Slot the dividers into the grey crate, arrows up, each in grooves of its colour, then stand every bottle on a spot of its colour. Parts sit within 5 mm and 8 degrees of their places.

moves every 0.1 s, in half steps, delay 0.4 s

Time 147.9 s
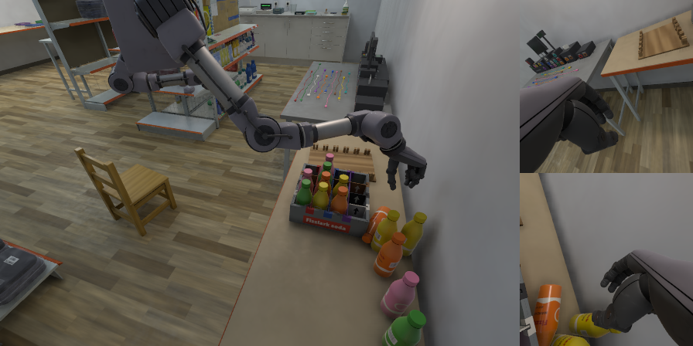C538 R607623394508595472595500530039t515519624i523574626m505574625r489540566l473538559e500578399 L457628549508599491406505467020t515471624i522436625m505435625r489459566l473462560e355577514

R515508441494454492500
R513512451494464494500
R510514465496474496500
R505510484498486498500
hold
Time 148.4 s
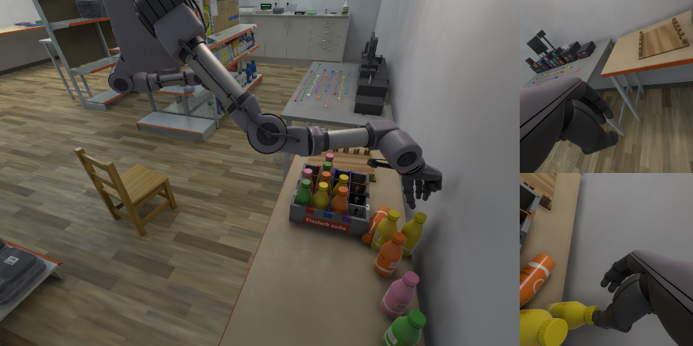C538 R612625378526592471574500567039t515519624i523574626m505574625r489540566l473538559e503571385 L457628549508599491406505467020t515471624i522436625m505435625r489459566l473462560e355577514

hold
hold
hold
R496504502
R492508504
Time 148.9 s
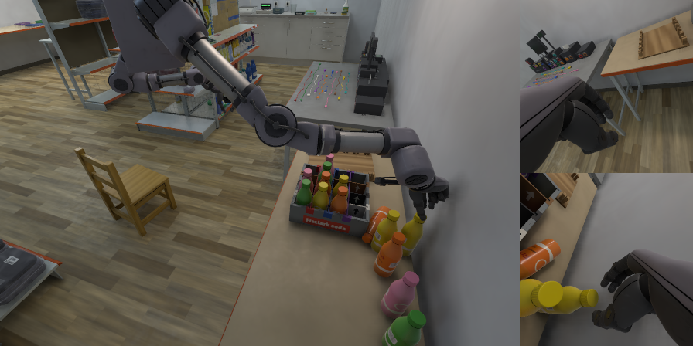C538 R614627372533591473563500578039t515519624i523574626m505574625r489540566l473538559e508565382 L457628549508599491406505467020t515471624i522436625m505435625r489459566l473462560e355577514

R494514504
R498518502t500502500i500498500m500498500
R500528500t500505500i499494500m500495500
R500534500t500505500m500495500
R500526502t500505500i499494500m500495500
Rt500504500i499494500m500495500
